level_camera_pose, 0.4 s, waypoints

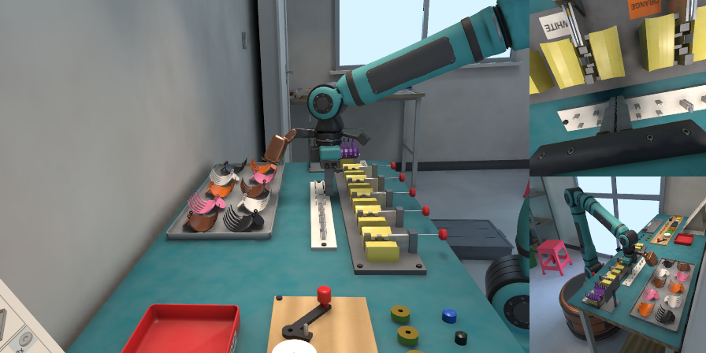R 144 344 979, 0 100 0, -7 0 -100, 1. Camera 365, -2 29 96, 100 5 0
R536586495500600500493500400001

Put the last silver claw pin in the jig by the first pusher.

R538571487500600500526500403000
